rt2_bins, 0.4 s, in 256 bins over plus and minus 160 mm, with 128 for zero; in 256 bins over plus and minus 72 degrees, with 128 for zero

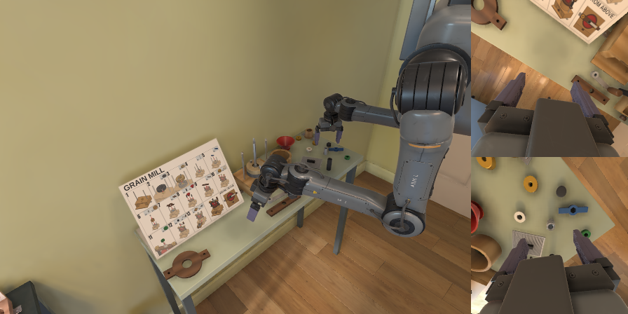R 376 -313 89, 6 -3 -100, -83 -56 -3, 92. L 435 270 143, 32 2 -95, 6 -100 0, 94. Base. Camera 52 892 908, 48 -65 -59, -84 -53 -9

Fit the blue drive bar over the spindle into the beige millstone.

0 104 82 104 131 133 117 5 128 128 128 128 128 128 1 128 128 128
